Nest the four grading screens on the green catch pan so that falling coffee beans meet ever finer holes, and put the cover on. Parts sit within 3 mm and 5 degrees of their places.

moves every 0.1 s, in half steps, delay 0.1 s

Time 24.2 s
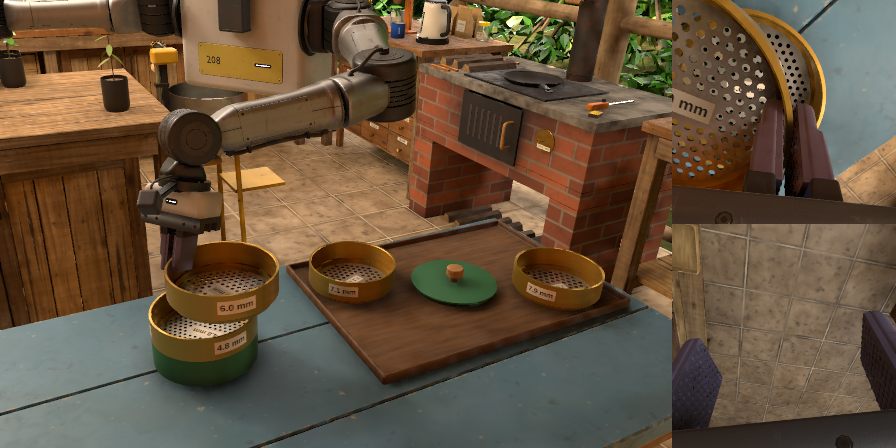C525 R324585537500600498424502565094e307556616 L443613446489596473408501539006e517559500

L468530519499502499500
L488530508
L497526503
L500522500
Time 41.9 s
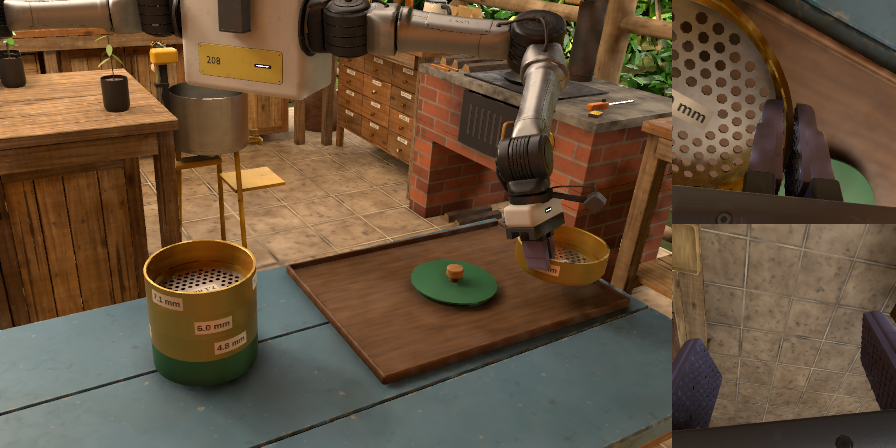C525 R324585537500600498424502565094e307556616 L587623480523594475426500433007e597551565

L418448460500526500500
L408466455500526500500
L402474455500526500500
L402474455500526500500
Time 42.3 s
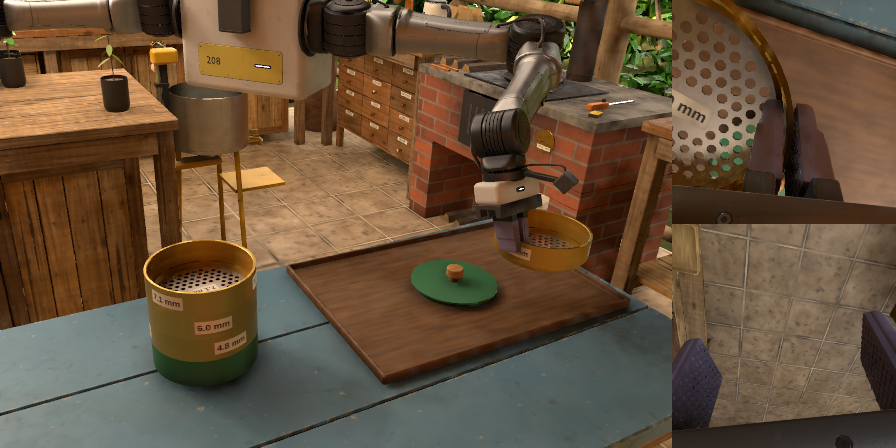C525 R324585537500600498424502565094e307555616 L568615472517594471415500448007e594552557

L402474455501526499500
L401474454500528497500
L401474454499528499500e464500433
L402474455500526500500e459498437
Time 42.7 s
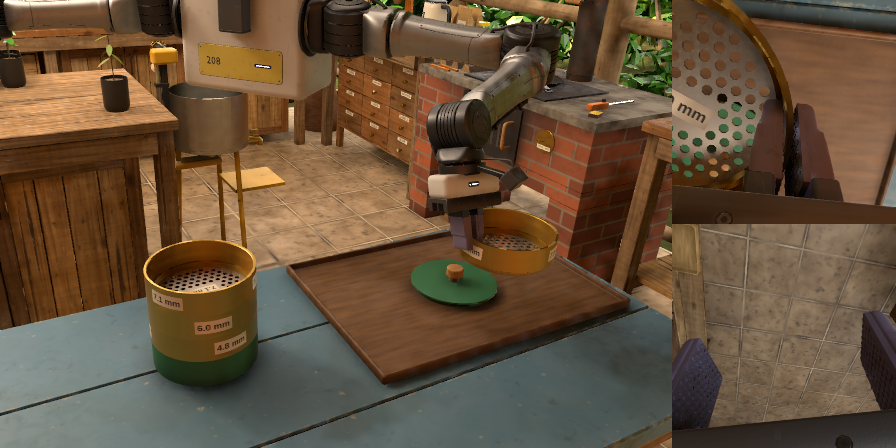C525 R324585537500600498424502565094e307555616 L547610462512594468406500466007e587553544

L402474455500526500500e455492432
L402476455501526499500e448494434
L402472455500526497500e445496436
L401474456499526499500
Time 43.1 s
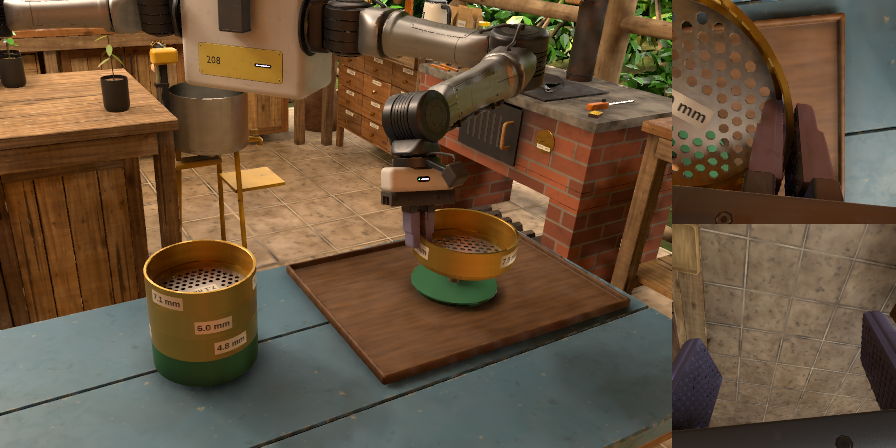C525 R324585537500600498424502565094e307555616 L527605452506594466401500484007e577552530

L401474456500526500500
L402474455500526500500
L402472455499526499500
L404472456499526499500
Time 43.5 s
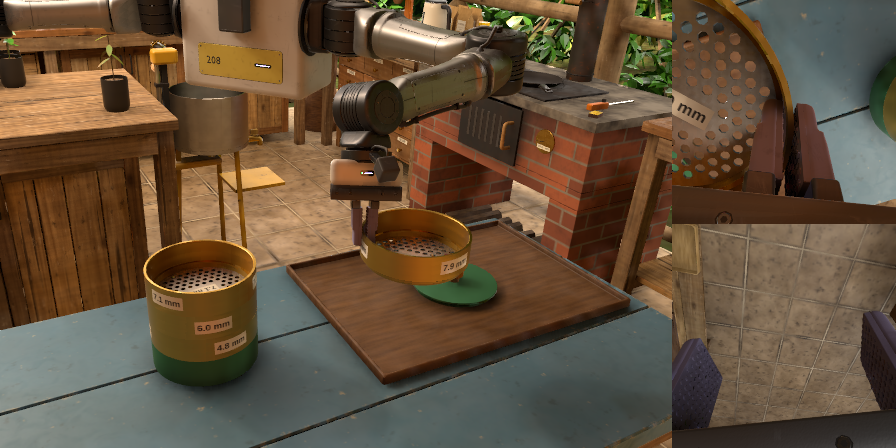C525 R324585537500600498424502565094e307555616 L506600443499594466400500503007e563552518

L404472456499526499500
L404474456500526500500
L405476458500524500500e415484460
L413476461499524499500e418484462
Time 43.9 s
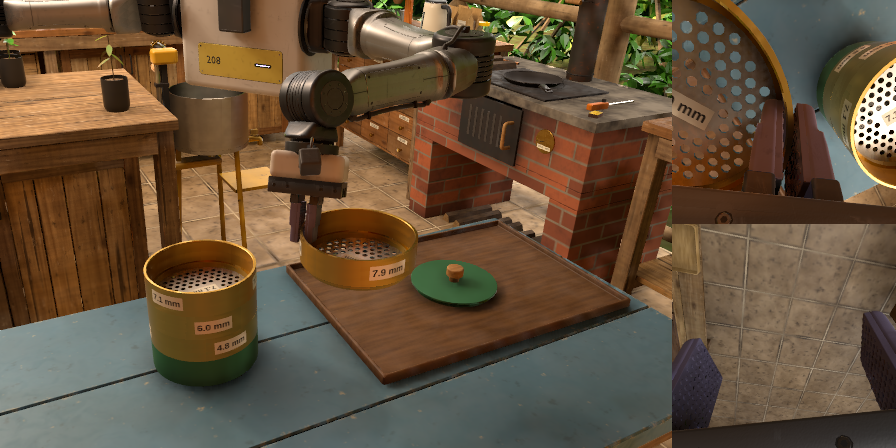C525 R324585537500600498424501565094e307555616 L486595434492594467402499522007e546550508

L430478470499520499500
L450484479499514499500
L475494488
hold
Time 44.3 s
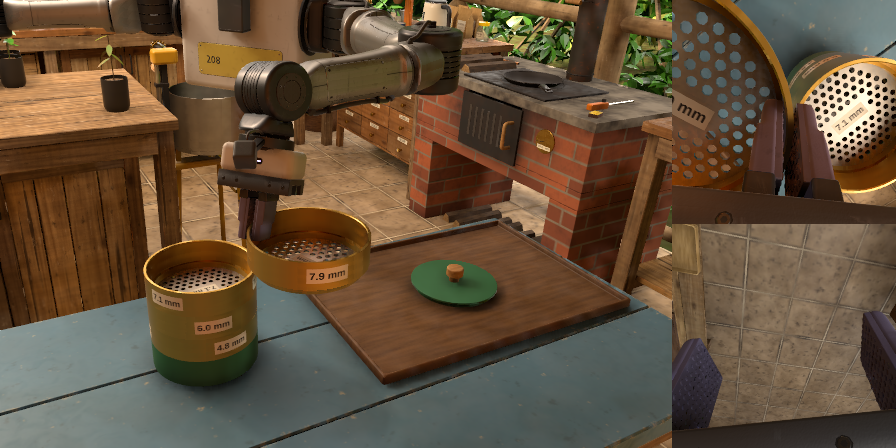C525 R324585537500600498424501565094e307555616 L474592429489594468405500533007e535549504

L501498499
hold
hold
hold
L480500511
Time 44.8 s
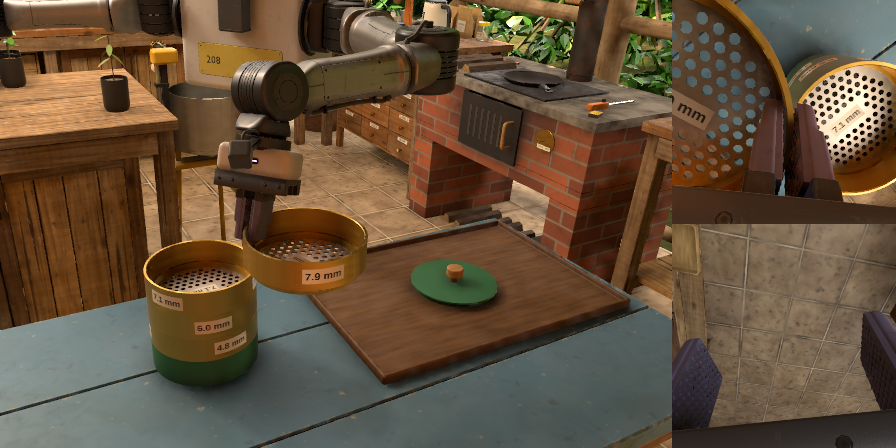C525 R324585537500600498424502565094e307555616 L475592429489594468405500532007e535549504

L456502523499498499500
L427504533499496499500
L413506542
L404506547500496497500
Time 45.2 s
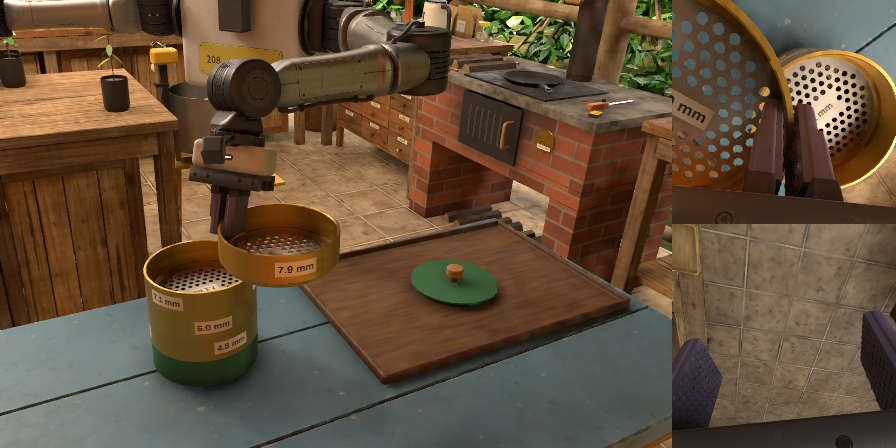C525 R324585537500600498424502565094e307555616 L461593435490594467405500530007e529549502

L404508547500496497500
L407510544500496500500
L420516540
L444524528500498500500
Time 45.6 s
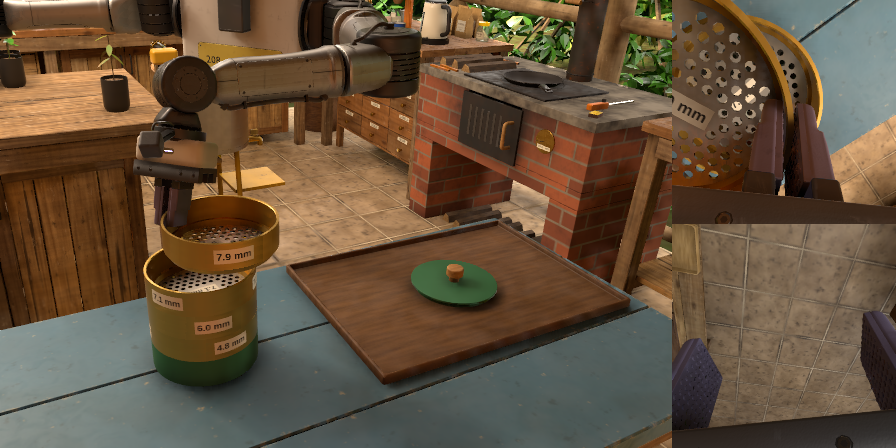C525 R324585537500600498424502565094e307555616 L442595445491594467404500528007e518550500

L468530516
L487530507
L496524501
L500520500499500499500
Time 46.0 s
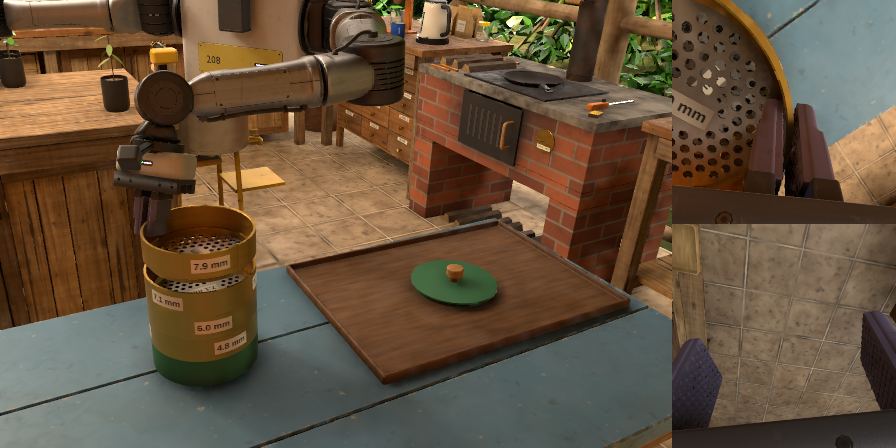C525 R324585537500600498424502565094e307555616 L438602447491594467404500527007e514553500

L500518500
L500516500
L501514499
L500508500
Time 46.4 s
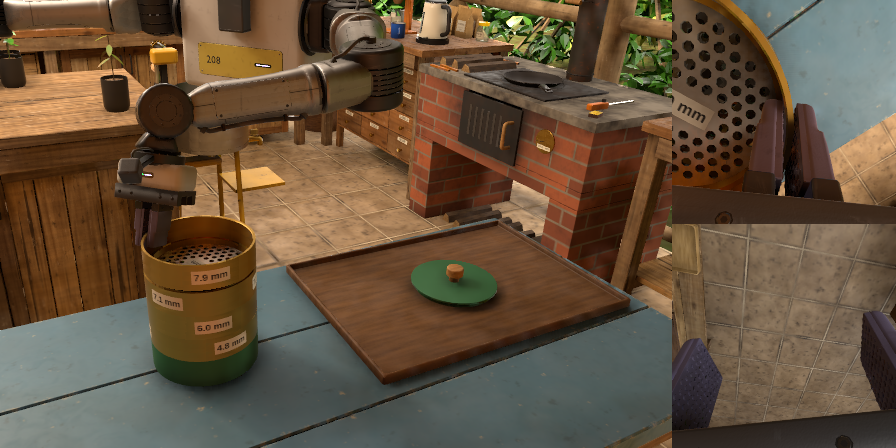C525 R324585537500600498424502565094e307555616 L438605447491594467404500527007e514555500

hold
hold
L500504500500500500523
hold
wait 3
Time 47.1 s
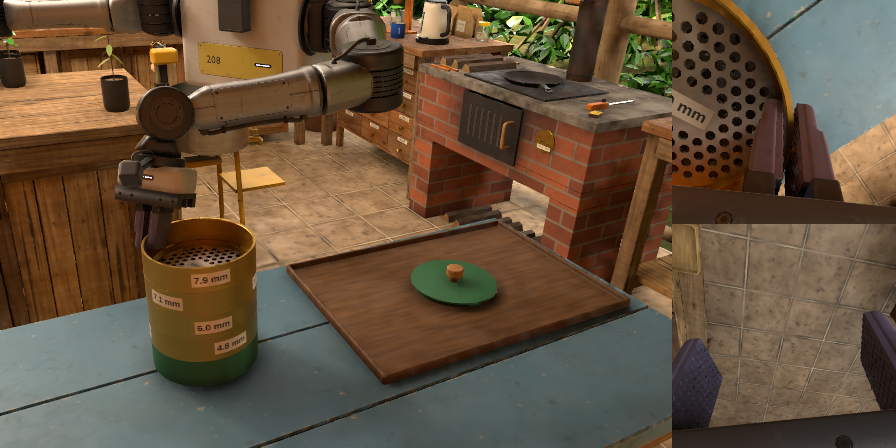C525 R324585537500600498424502565094e307555616 L438606447491594467404500527014e514555500

hold
hold
hold
L500486500
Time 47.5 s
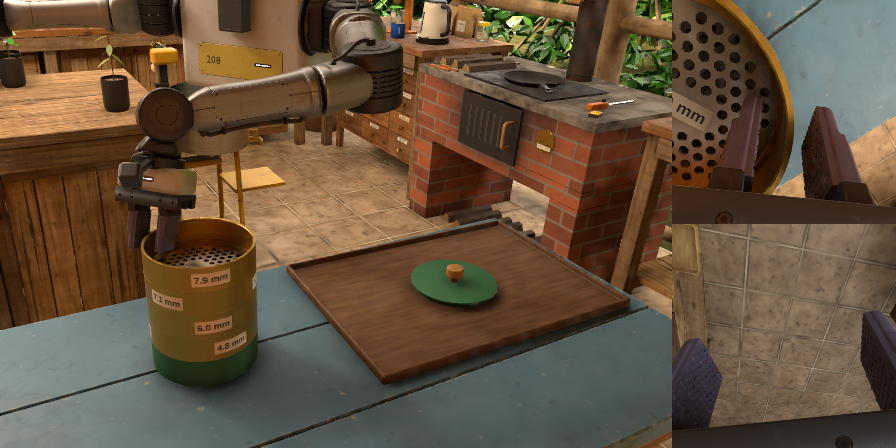C525 R324585537500600498424502565094e307555616 L438606447491594467404500527030e514555500

L500462500e501472499
L515442505500498500500
L545436513500496500500
L576452525501492499524
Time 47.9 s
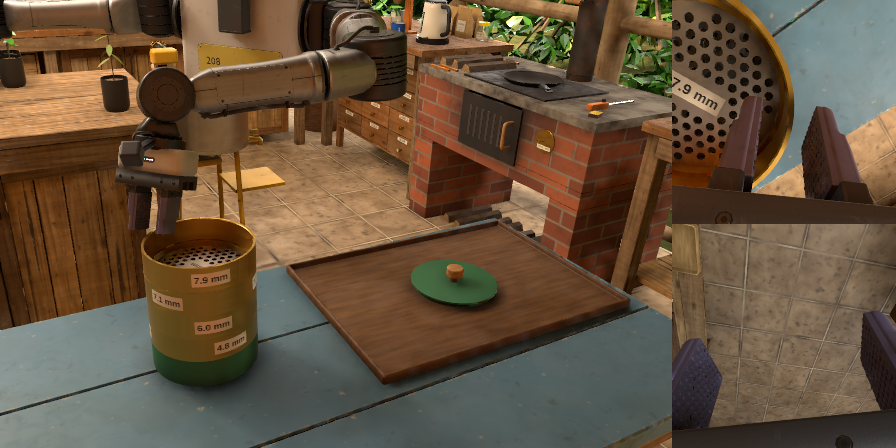C525 R324585537500600498424502565094e307556616 L441596448491594466403500526030e519549500

L597478532501486499500
L608496535503482500500
L612500537503480500500
L612502537501480499500
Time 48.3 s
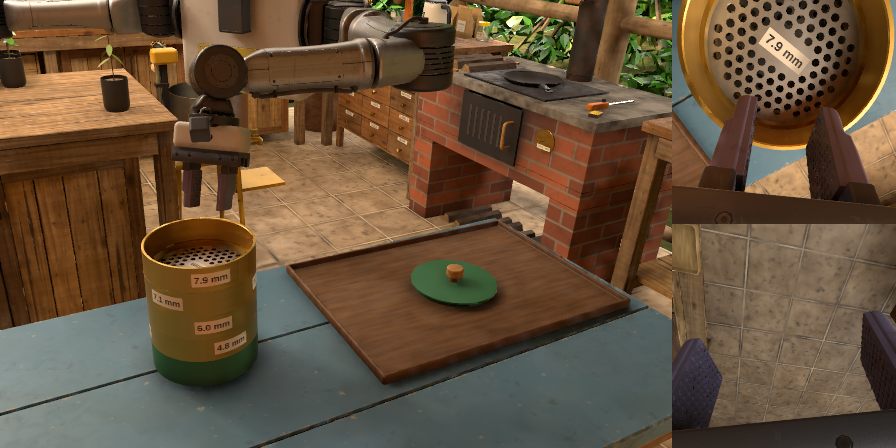C525 R324585537500600498424502565094e307556616 L463593455495594467401500514045e539547505

L612506537501482499500
L612512537501482499500
L614518538503480500500
L612526537503480500500e589504559
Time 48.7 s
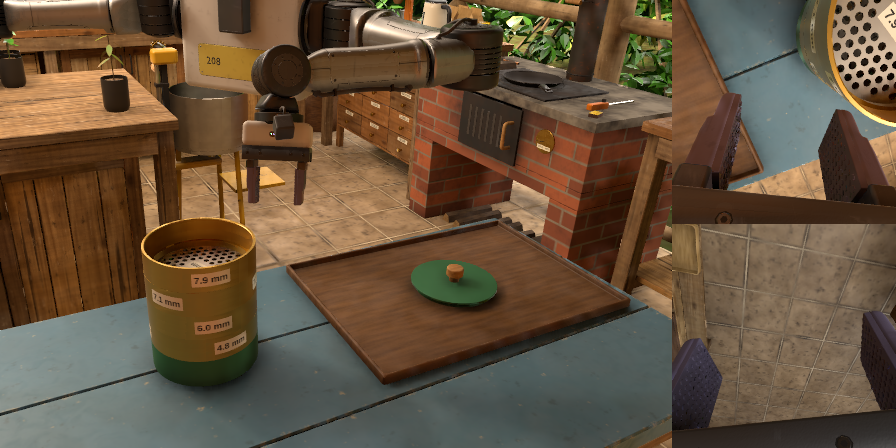C525 R324585537500600498424502565094e307556616 L486595463500594467400500501054e559549515

L608532535501480499500
L605536535501482499500
L604542534503482500500
L604544534501480501500
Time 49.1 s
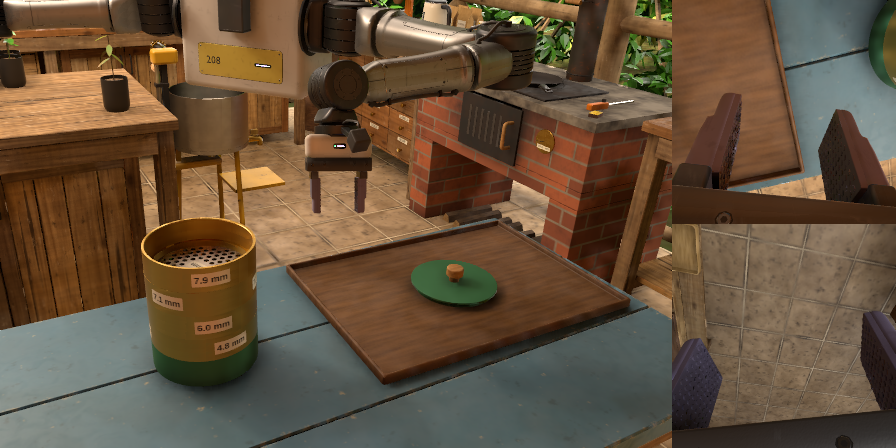C525 R324585537500600498424502565094e307555616 L508602470504595468401500487054e575551528

L602544535500480500500
L602544535501482499500
L602544535503482500500
L602544535501480501500
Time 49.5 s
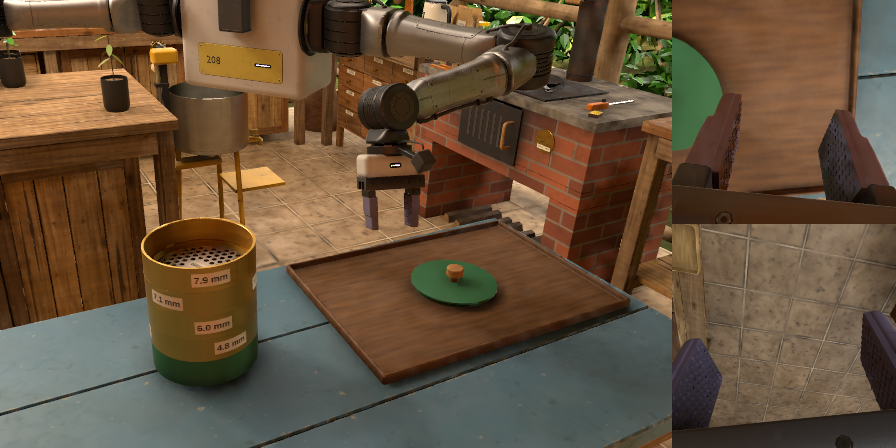C525 R324585537500600498424502565094e307555616 L530611478508595470404500474054e587553544

L604544534500480500500
L601542534501482499500
L594538532501484499500
L578532528500486500500
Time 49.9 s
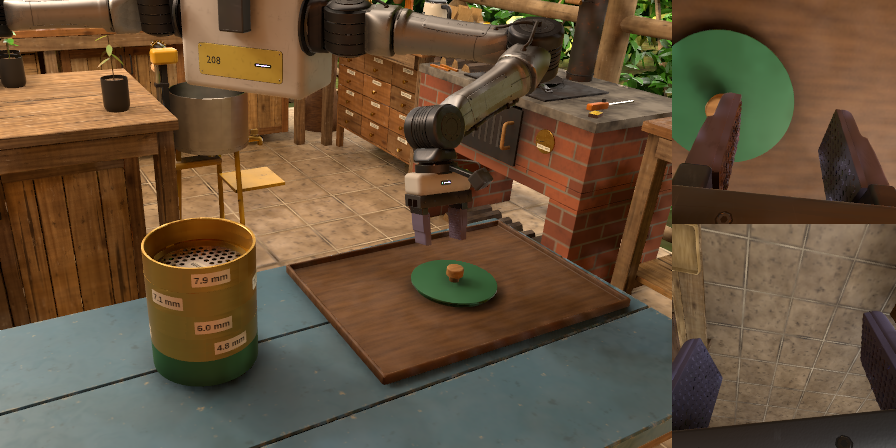C525 R324585537500600498424502565094e307555616 L550620485512595472408500461054e595552558

L560526520500488500500
L536516512
L515506505
hold
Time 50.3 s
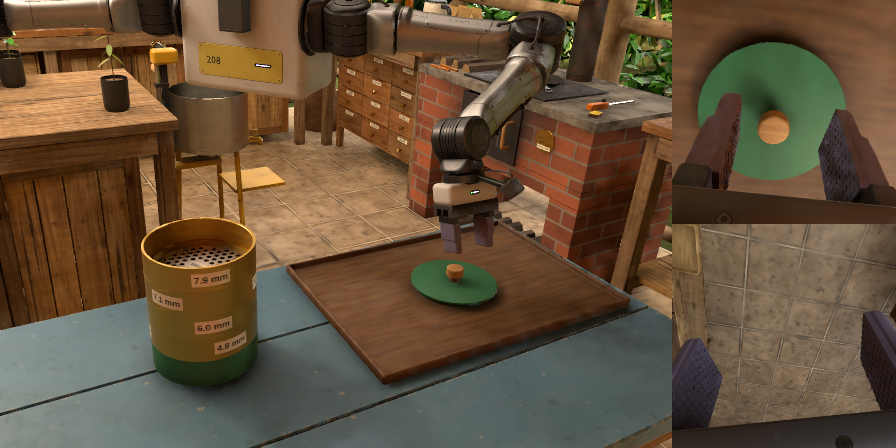C525 R324585537500600498424502565094e307555616 L559624488514595472410500456054e597551564

hold
L491518514
L485540528
L485562531
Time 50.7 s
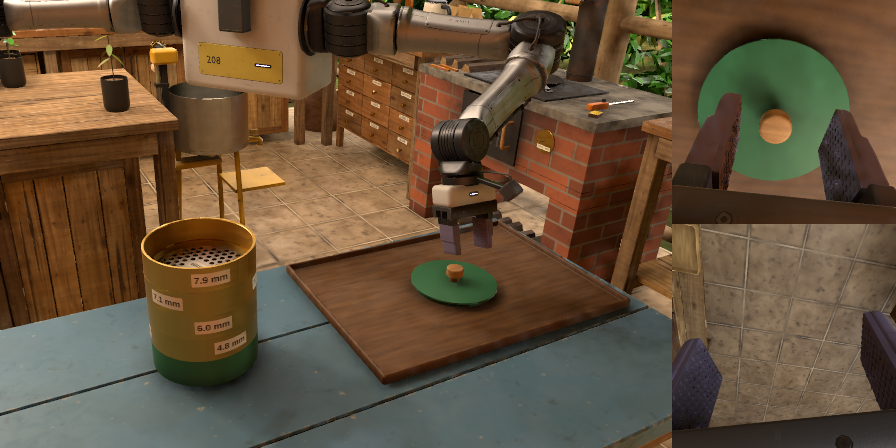C525 R324585537500600498424502565094e307555616 L558627491514595472410500456054e596551564

L489570524501498501500
L493558513
L498538504500500500460
L500520500500500500460
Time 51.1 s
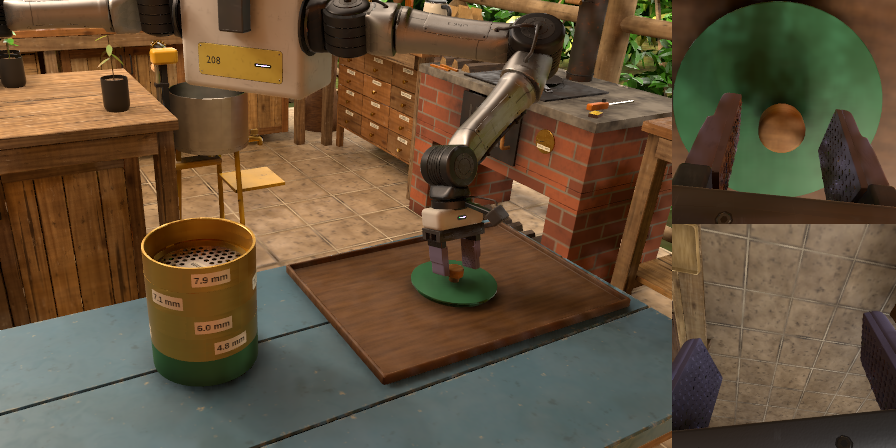C525 R324585537500600498424502565094e307555616 L556639494514595473410500456054e595553560

L500508500500500500460
L500502500
hold
L501500501500500500460
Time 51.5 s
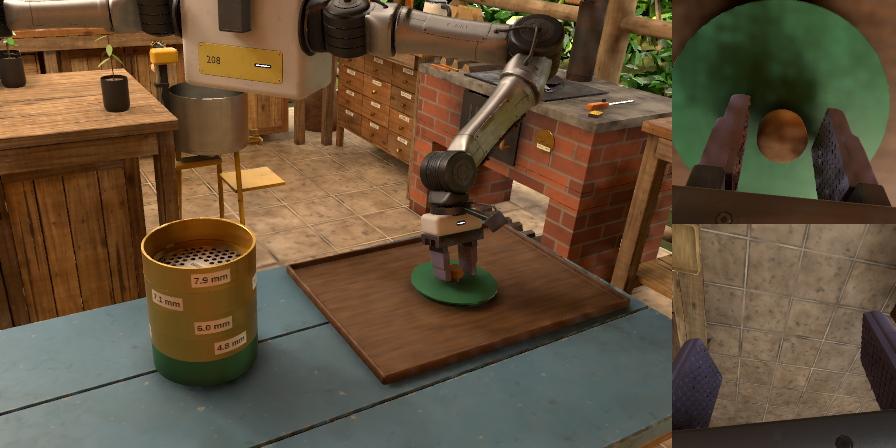C525 R324585537500600498424502565094e307555616 L556640494514595473410500456031e595553559

L500500500500500500465
L500500500
hold
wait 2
L500480500
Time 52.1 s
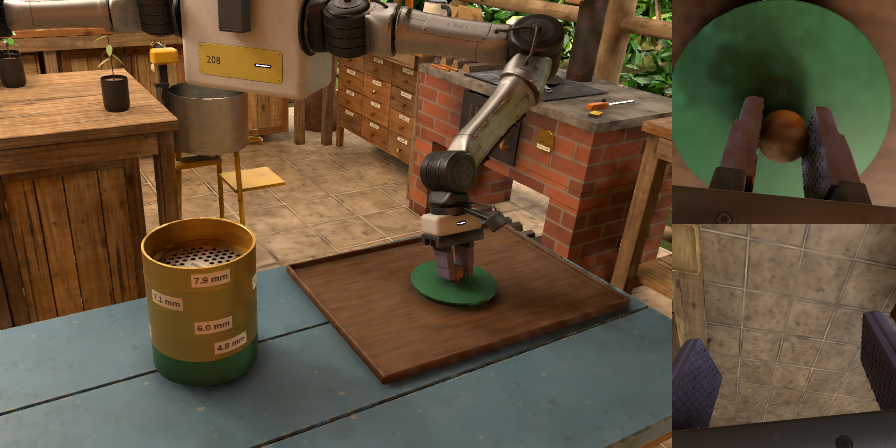C525 R324585537500600498424502565094e307555616 L556640494514595473410500456029e595553559

L500458500e509498524
L499430499500504500500e512494533
L494412494500508500500e510492531
L478408474500514500500e501494507
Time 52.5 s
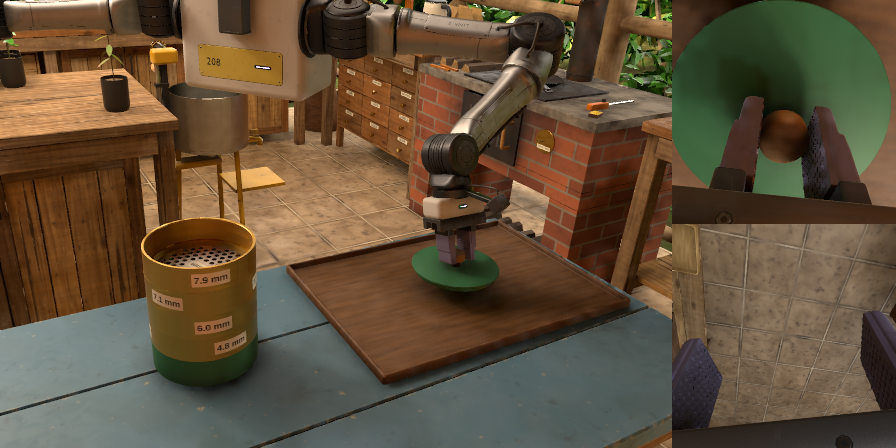C525 R324585537500600498424502565094e307556616 L556627494513595473409500458029e597551565

L457420452500520500500e489502474
L437436433500524500500
L427450423500526500500
L424458420500526500500
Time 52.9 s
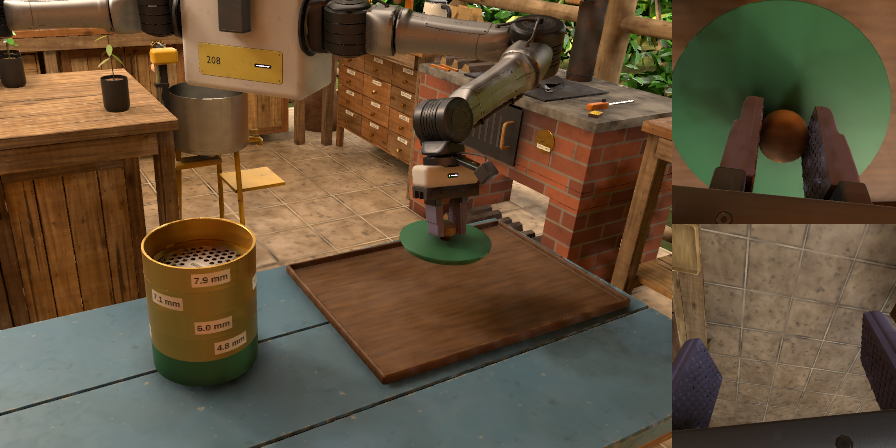C525 R324585537500600498424502565094e307555616 L544614481508595471404500473029e593552555

L424460420497526500500
L424460420497524500500e453498418
L424460420500524500500e447492418
L426458422500526500500e443488422
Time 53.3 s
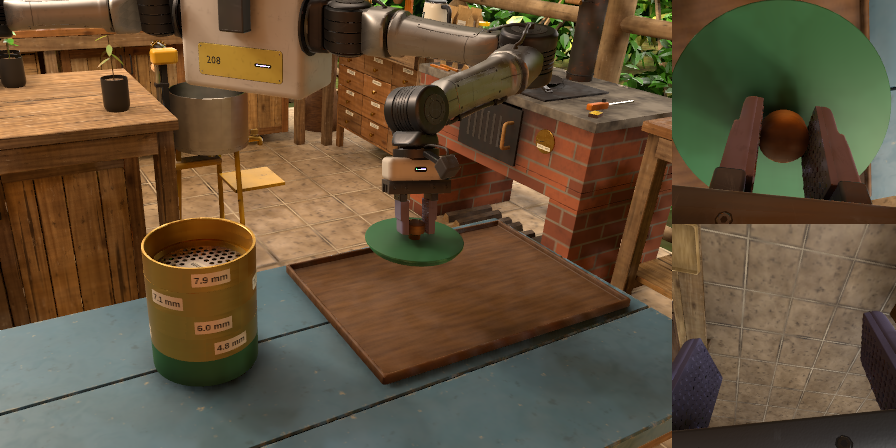C525 R324585537500600498424502565094e307555616 L529605465503595470400500491029e583552538

L426458422500526500500
L426460422499524501500
L424460420499524501500
L426458422497524500500
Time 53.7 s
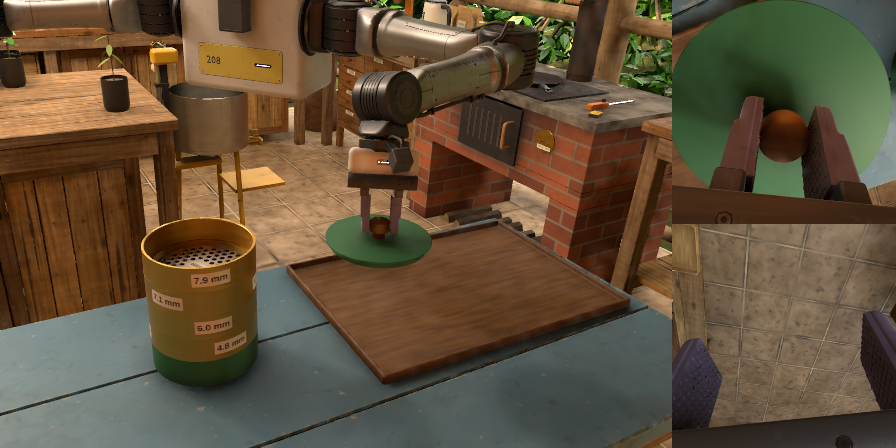C525 R324585537500600498424501565094e307555616 L513597448497595470400500510029e569550523

L427460423499524499500
L428462425500524500500
L434464430500522500500e416480453
L445470445499518501500
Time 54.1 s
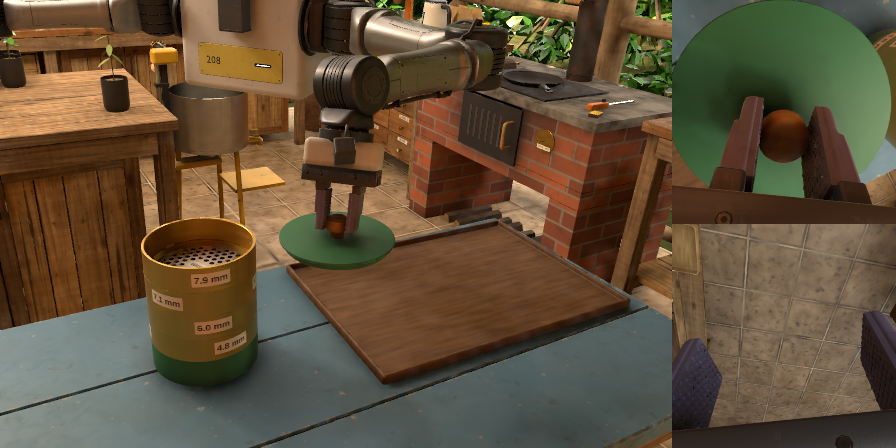C525 R324585537500600498424501565094e307556616 L498589432492596472404500527029e552547511

L461476459497514500500
L482488478
hold
hold
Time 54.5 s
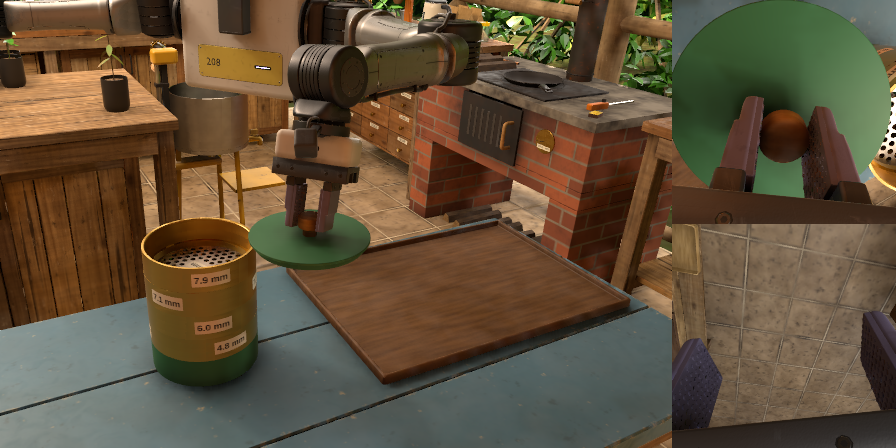C525 R324585537500600498424502565094e307556616 L493586427490595471405500533029e544546507

L501500501
Re500492503 L496498501e499492499
L477498508
L456498517
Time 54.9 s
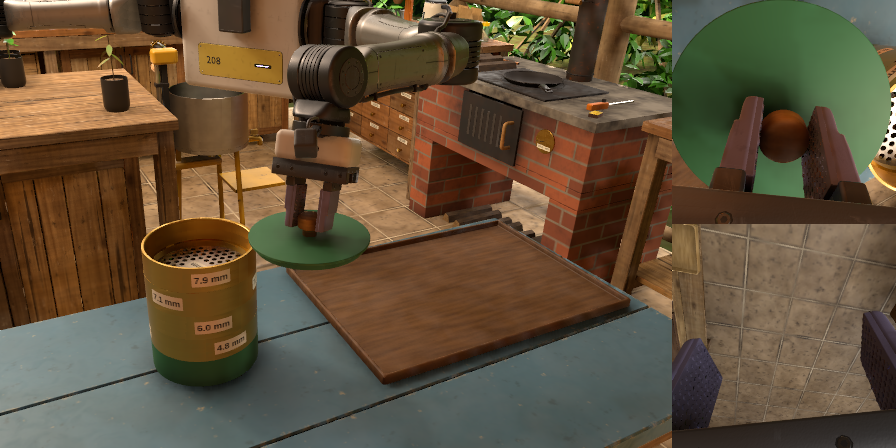C525 R324585537500600498424502565094e307555617 L490586428490595471405500533029e544545507

L430502528
L411498537
L400498540
L400500540
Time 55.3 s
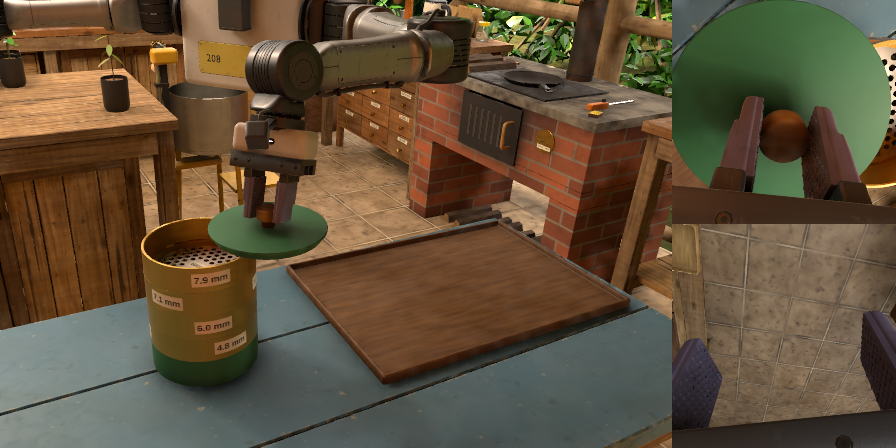C525 R324585537500600498424502565094e307555616 L474586434490595471405500532029e538545505

L406504537
L417510535
L441518525e463498491
L464526515
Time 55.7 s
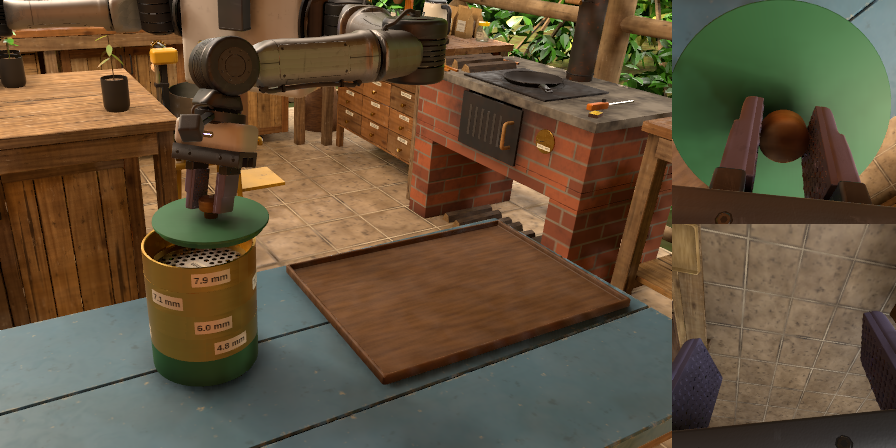C525 R324585537500600498424501565094e307555616 L457589441490595471405500532029e528545502

L484528507
L496526501
L500522500
L501520499
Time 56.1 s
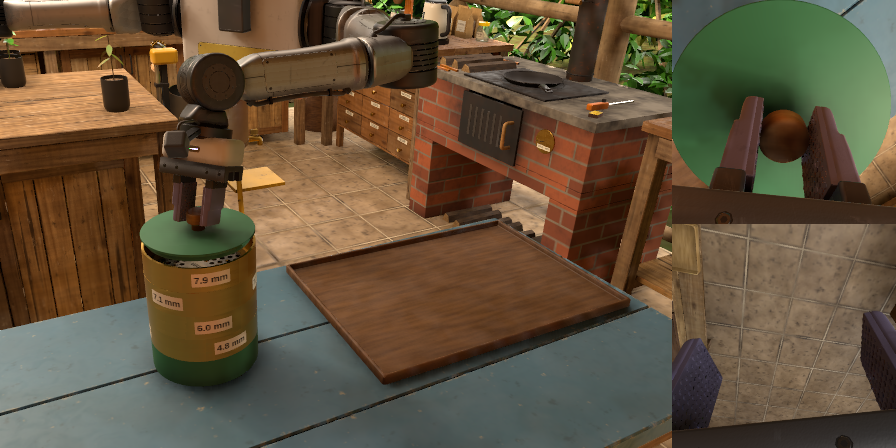C525 R324585537500600498424502565094e307555616 L455594442490595471405500532029e527547502

L500516500
L500514500
L500508500
hold
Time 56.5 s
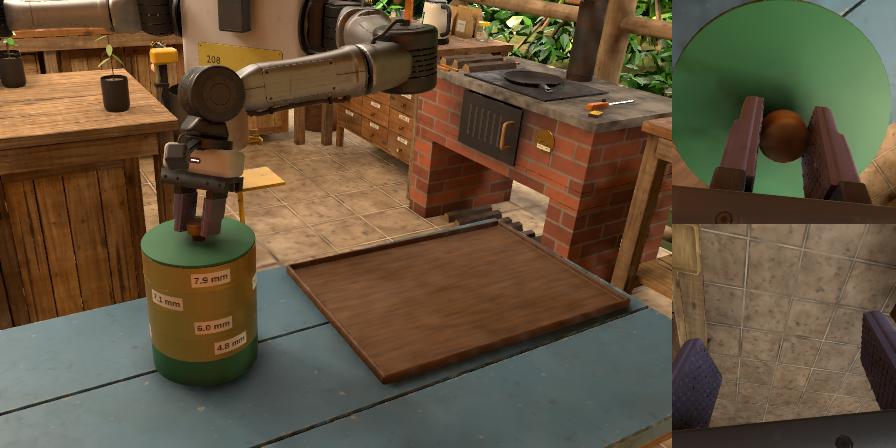C525 R324585537500600498424502565094e307555616 L455597442490595471405500533029e527548502

hold
L500504500500500500525
hold
hold
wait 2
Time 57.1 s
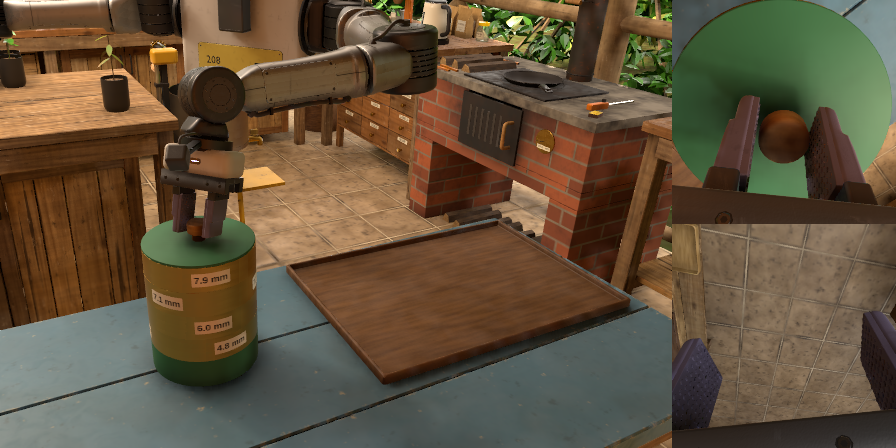C525 R324585537500600498424502565094e307555616 L455597442490595471405500532042e527548502

hold
hold
hold
L501490501500500500540
L503472506
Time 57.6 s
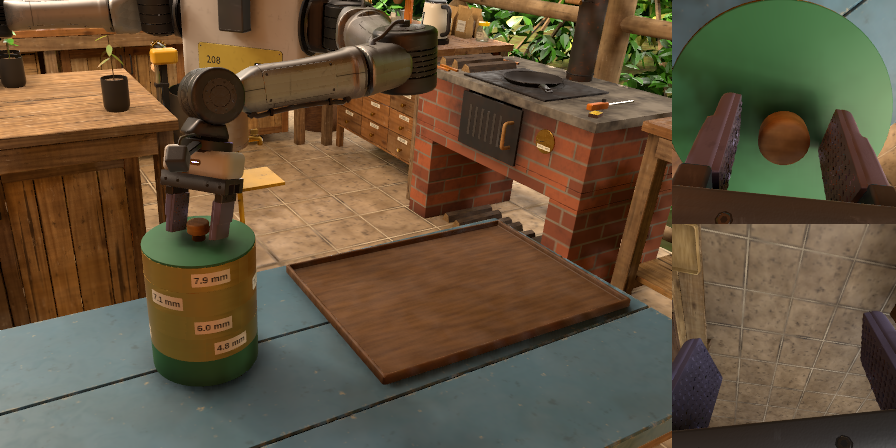C525 R324585537500600498424502565094e307555616 L455597442490595471405500533054e527548502

L505452514
L512438527
L517438547
L522454564
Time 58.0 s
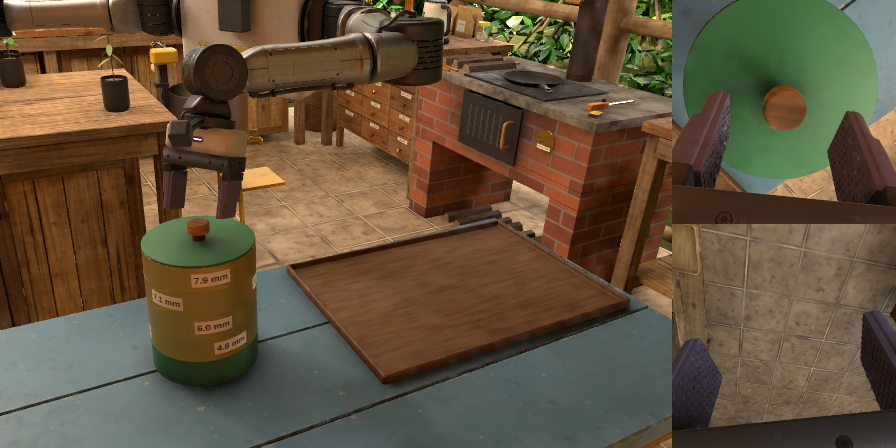C525 R324585537500600498424502565094e307555616 L457587446490595471405500533076e532543503

L525470573
L526476574
L524482566
L518486551
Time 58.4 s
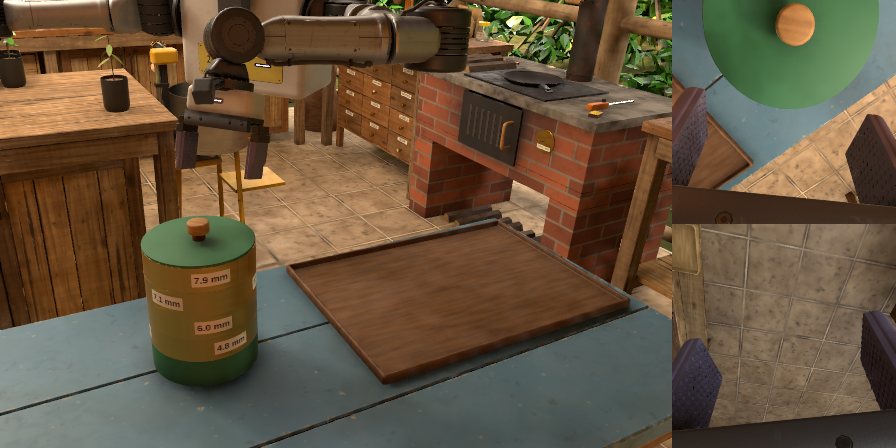C525 R324585537500600498424502565094e307555616 L462580461490595470405500532094e543540507

L510492531
L504496513
hold
L500500500
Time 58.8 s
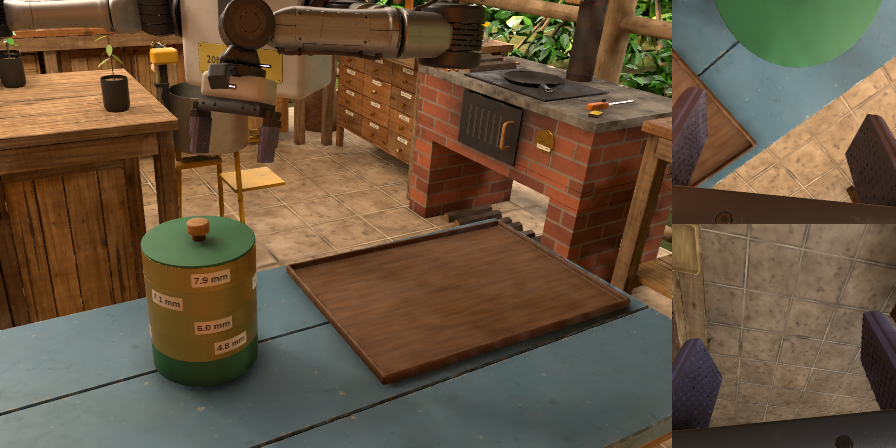C525 R324585537500600498424502565094e307555616 L464579467490595471405500533094e545540508

hold
hold
hold
hold
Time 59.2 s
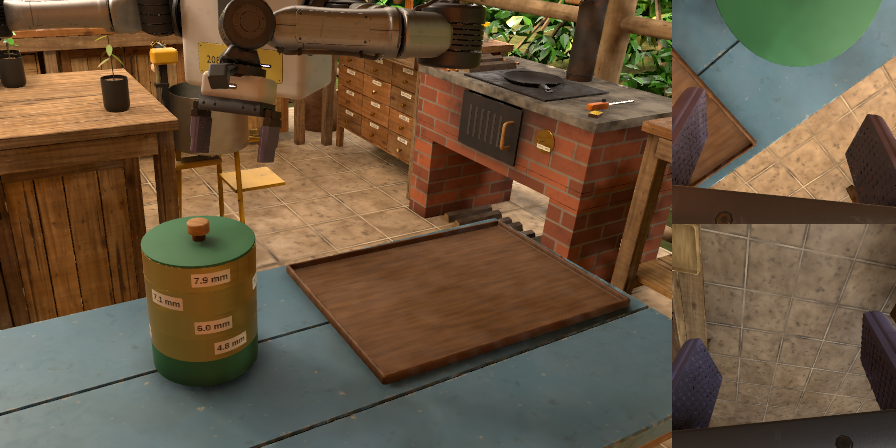C525 R324585537500600498424502565094e307555616 L464579467490595471405500533094e545540508

hold
hold
hold
hold
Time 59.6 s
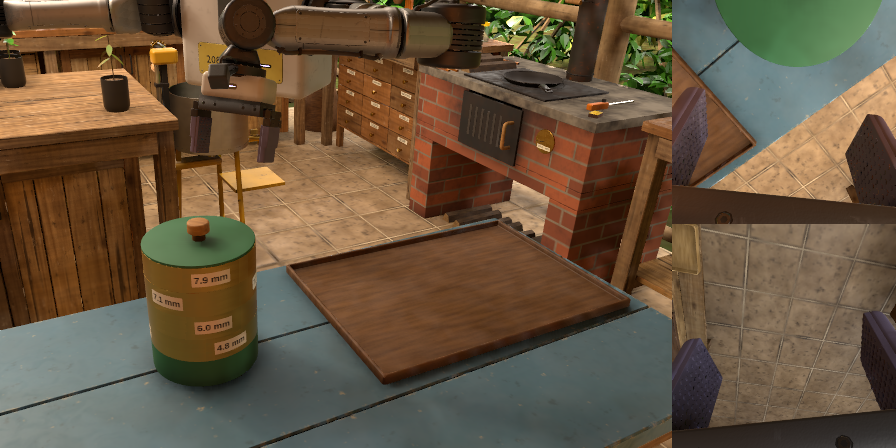C525 R324585537500600498424502565094e307555616 L464579467490595471405500533094e545540508

done
